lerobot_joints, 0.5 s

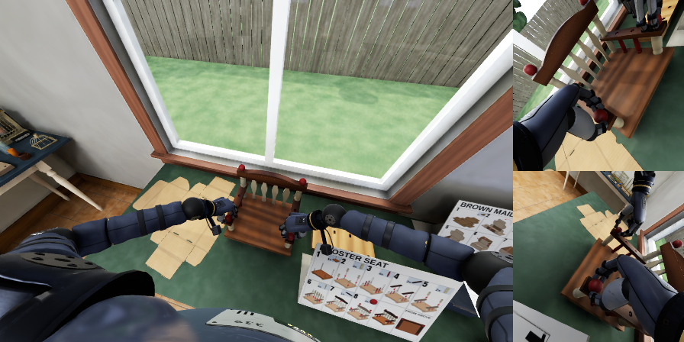R joints 54 36 -95 93 83 -36 -43, 412 -53 176, 0 -1 -100, -1 100 -1, 23, tips 15 29 124, 24 67 125, 6 67 125, -10 42 57, -22 41 51. L joints 13 55 -52 108 31 -38 21, 420 220 176, 0 1 -100, -84 54 0, 24, tips 15 -28 124, 23 -66 125, 6 -67 125, -10 -42 58, -21 -41 52. Torso joints 929. Base. Head 14 49. Camera 125 20 877, 63 16 -76, 25 -97 0
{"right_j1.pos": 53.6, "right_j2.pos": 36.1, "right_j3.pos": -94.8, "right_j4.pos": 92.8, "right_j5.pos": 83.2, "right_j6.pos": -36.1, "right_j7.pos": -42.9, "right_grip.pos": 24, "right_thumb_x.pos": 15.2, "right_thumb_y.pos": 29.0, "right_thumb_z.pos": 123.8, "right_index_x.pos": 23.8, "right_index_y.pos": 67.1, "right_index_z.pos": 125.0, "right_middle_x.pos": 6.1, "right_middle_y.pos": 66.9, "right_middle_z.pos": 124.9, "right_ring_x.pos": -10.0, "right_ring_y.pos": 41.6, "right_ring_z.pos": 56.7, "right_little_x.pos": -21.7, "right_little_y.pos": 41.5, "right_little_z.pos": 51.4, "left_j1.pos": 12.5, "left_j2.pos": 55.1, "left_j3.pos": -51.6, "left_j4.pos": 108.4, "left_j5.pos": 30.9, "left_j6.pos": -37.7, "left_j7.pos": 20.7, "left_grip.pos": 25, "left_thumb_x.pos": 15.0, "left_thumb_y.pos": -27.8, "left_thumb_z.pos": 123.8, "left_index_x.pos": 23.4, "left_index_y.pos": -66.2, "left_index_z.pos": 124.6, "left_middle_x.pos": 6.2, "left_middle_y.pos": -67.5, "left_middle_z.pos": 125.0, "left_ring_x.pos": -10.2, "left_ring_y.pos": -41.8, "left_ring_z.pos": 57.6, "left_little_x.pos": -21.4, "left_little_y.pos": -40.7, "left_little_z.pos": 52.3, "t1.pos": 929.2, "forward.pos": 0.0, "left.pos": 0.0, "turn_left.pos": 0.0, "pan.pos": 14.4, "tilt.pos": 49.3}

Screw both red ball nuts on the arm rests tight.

{"right_j1.pos": 36.1, "right_j2.pos": 38.3, "right_j3.pos": -79.6, "right_j4.pos": 104.6, "right_j5.pos": 30.0, "right_j6.pos": -42.5, "right_j7.pos": 21.7, "right_grip.pos": 8, "right_thumb_x.pos": 16.8, "right_thumb_y.pos": 48.2, "right_thumb_z.pos": 117.6, "right_index_x.pos": 22.0, "right_index_y.pos": 58.2, "right_index_z.pos": 122.6, "right_middle_x.pos": 6.1, "right_middle_y.pos": 58.4, "right_middle_z.pos": 121.6, "right_ring_x.pos": -10.7, "right_ring_y.pos": 42.7, "right_ring_z.pos": 56.1, "right_little_x.pos": -21.2, "right_little_y.pos": 41.0, "right_little_z.pos": 51.8, "left_j1.pos": 35.8, "left_j2.pos": 58.3, "left_j3.pos": -73.9, "left_j4.pos": 97.3, "left_j5.pos": 86.5, "left_j6.pos": -33.5, "left_j7.pos": -47.3, "left_grip.pos": 8, "left_thumb_x.pos": 16.0, "left_thumb_y.pos": -40.1, "left_thumb_z.pos": 121.4, "left_index_x.pos": 22.4, "left_index_y.pos": -60.6, "left_index_z.pos": 123.7, "left_middle_x.pos": 6.2, "left_middle_y.pos": -58.4, "left_middle_z.pos": 122.0, "left_ring_x.pos": -10.3, "left_ring_y.pos": -43.0, "left_ring_z.pos": 56.6, "left_little_x.pos": -21.4, "left_little_y.pos": -41.7, "left_little_z.pos": 51.3, "t1.pos": 928.8, "forward.pos": -0.1, "left.pos": 0.0, "turn_left.pos": 0.0, "pan.pos": 14.5, "tilt.pos": 49.3}
